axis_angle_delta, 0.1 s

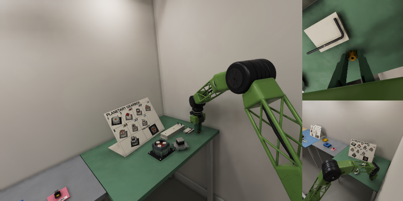R 881 -141 7, 0 0 -100, 20 -98 0, 25. Camera 76 469 548, 92 -31 -26, -35 -93 -11

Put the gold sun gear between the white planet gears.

position: 0.0 0.0 0.5; gripper: 0.0
